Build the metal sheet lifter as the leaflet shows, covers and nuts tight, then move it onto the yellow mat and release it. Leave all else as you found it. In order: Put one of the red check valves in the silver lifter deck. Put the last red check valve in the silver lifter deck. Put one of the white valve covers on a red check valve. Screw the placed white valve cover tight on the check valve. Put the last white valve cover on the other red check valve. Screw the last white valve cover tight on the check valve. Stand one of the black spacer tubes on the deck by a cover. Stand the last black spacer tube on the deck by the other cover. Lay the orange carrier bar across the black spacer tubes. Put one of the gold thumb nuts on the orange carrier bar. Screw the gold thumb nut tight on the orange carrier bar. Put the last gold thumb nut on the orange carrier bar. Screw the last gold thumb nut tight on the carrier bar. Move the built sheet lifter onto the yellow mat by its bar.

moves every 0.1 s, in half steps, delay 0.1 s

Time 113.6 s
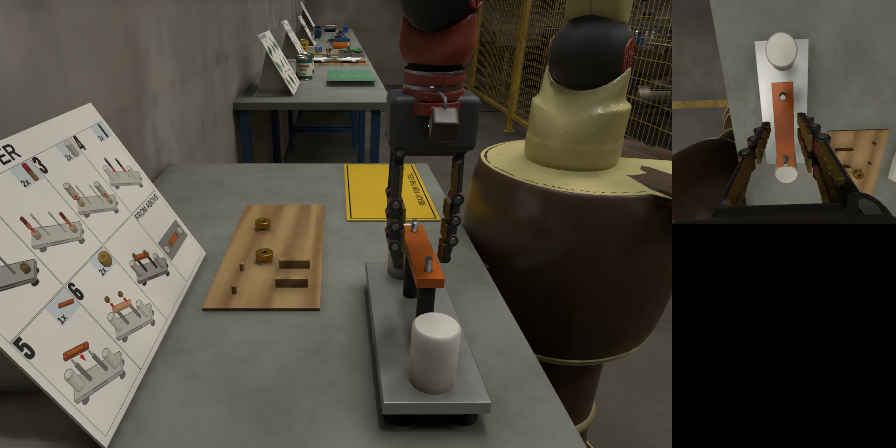C524 R525566384500600501400500499043e576425439

R500472502
R497448505500494500500
R483434518498470500500
R469440536500440498504
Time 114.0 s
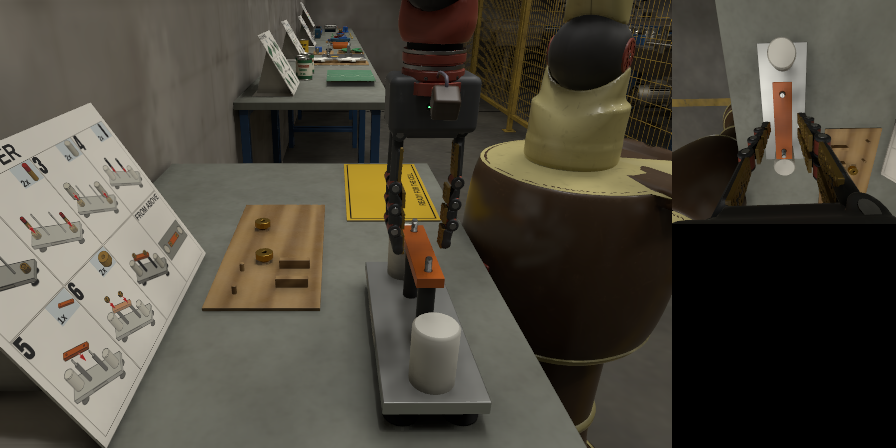C524 R524560384499600501400500495043e578424442

R454456549500414498500
R445474557500400498500
R441488558500394500500
R443496558500394500505
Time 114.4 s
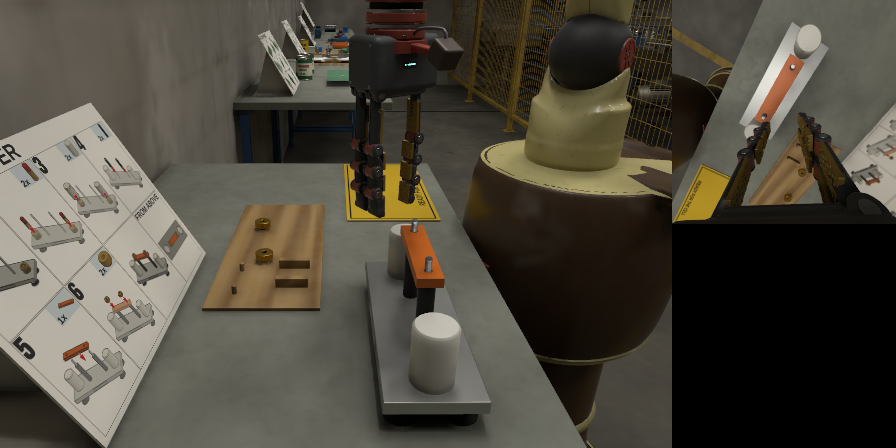C524 R514552394500600500423500437047e579421448

R447504557500396500500
R447508557498396500497
R445512559498396502500
R445516559500396502500
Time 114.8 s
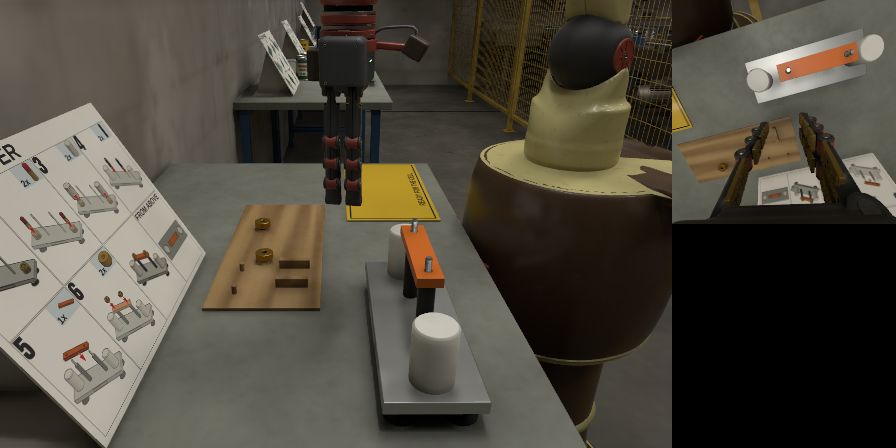C524 R502554406500600499488499401049e574422451

R445520559500394502509
R443526558500392502500
R442530560498392502500
R444536560498392502500
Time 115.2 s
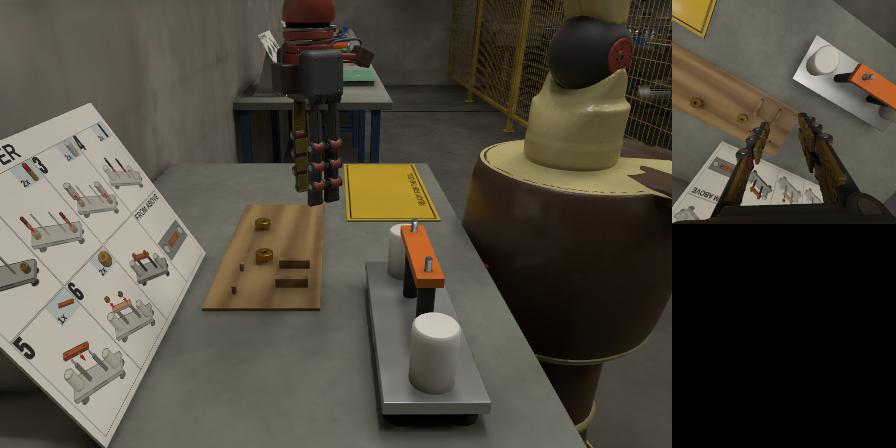C524 R489559418500600499561499421048e566425453

R444540560498392502500
R444550560500392502500
R445560559500394502500
R450574554500404502500
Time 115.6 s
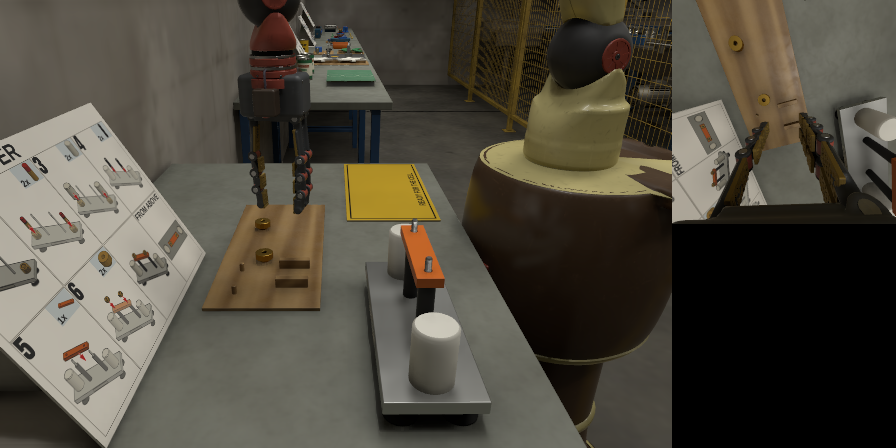C524 R477569430501600499599499487048e554430455

R459580546498418502500
R475572528498446502500
R489556515501474504500
R501530504501492504500
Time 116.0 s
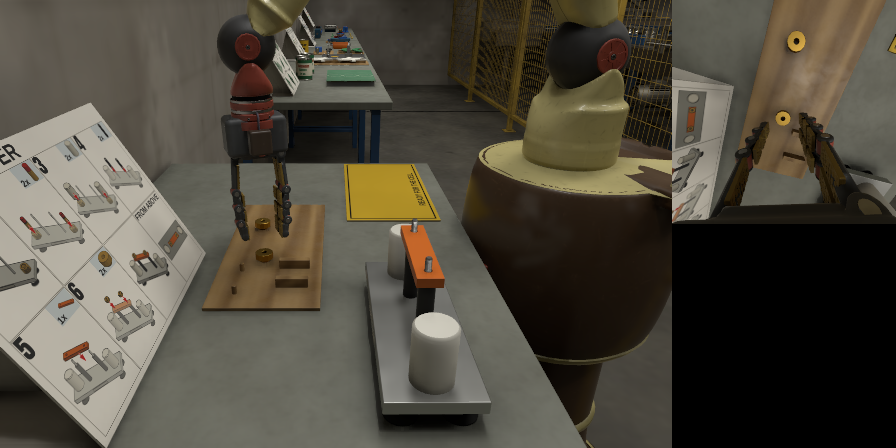C524 R469585438502600499593499537048e541440457

hold
hold
hold
R500514500500500500496
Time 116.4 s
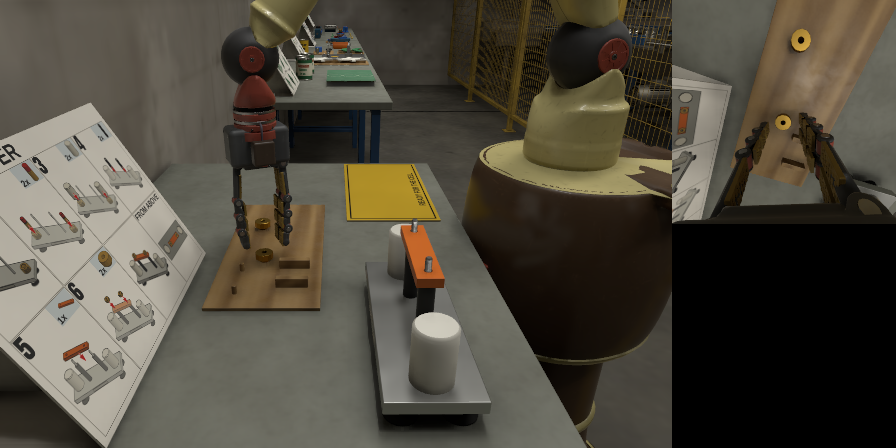C524 R469587438500600499592500538048e539442456

R498528500500500500493
R500532500
R502524502
R504512501
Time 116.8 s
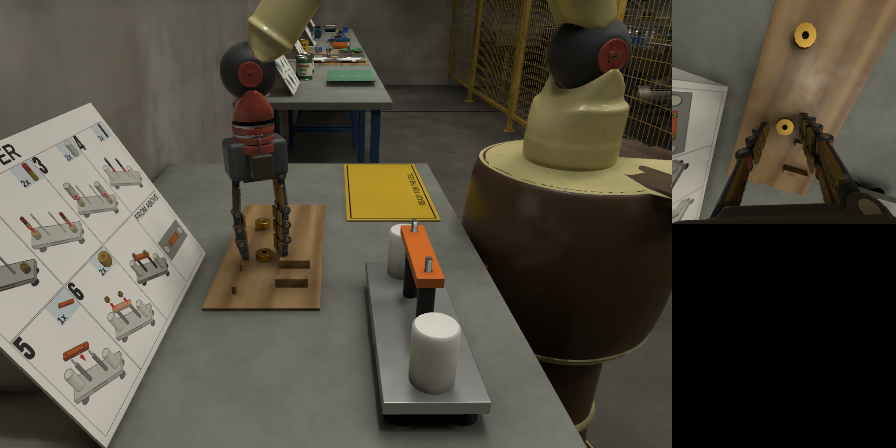C524 R469593438501600499592500538047e536445456

hold
hold
R502496502500500500479
Re485504495
